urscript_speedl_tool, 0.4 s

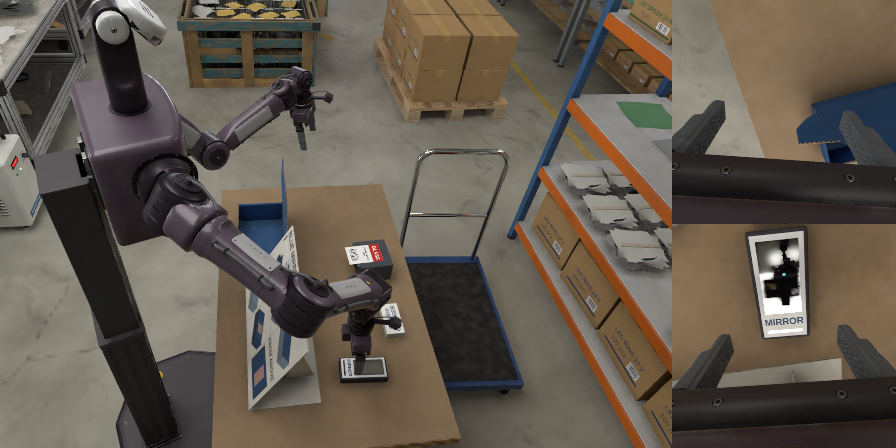R 131 1181 732, 0 100 0, 7 0 -100, 100. L -31 970 1423, 16 99 -3, -21 0 -98, 110. Base. Camera 1288, 5 69 72, 100 -6 0

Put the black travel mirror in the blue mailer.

speedl(in_tool([0.004, 0.002, 0.027, 0.00, 0.00, 0.00]), a=5) # right
rq_move(24) # right
speedl(in_tool([0.000, 0.000, 0.000, 0.00, 0.00, 0.00]), a=5) # left
rq_move(0) # left
set_base([0.000, 0.000, 0.000])
